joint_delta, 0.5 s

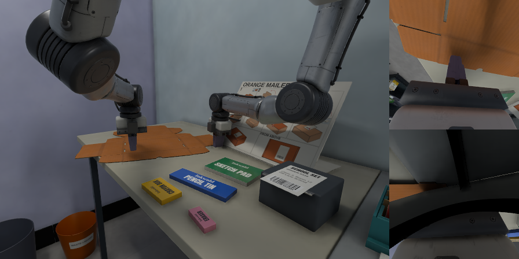R joints 3 -10 14 91 -11 -88 94, 419 -249 13, 6 -2 -100, -95 31 -6, 0. L joints 41 10 -62 60 41 -79 21, 539 68 43, 0 0 -100, -38 -93 0, 0. Torso joints 498. Base. Camera -85 368 260, 70 -67 -23, -69 -72 1

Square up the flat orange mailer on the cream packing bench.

R507492496488485513517500 L488492500448494544479500 B500500500
